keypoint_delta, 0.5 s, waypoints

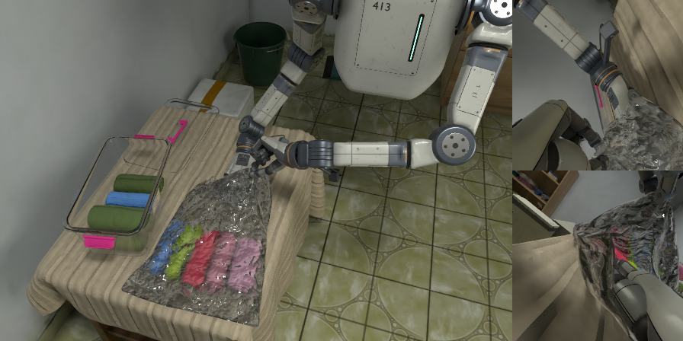R -60 965 803, -11 87 -47, -20 -48 -85, 28, tips 55 104 74, 26 143 97, 4 150 106, -18 145 97, -39 120 89. L -28 801 768, -76 64 -11, 14 0 -99, 0, tips 15 -41 122, 18 -54 124, 6 -45 62, -10 -43 56, -22 -42 51. Camera 1458, -2 72 69, 100 2 0

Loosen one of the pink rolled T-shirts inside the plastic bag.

R500499498499500502500500501t501500500i500500500m500503496r500500501l499502497 Lt502486494i502514494m500501501r500500500l500500500
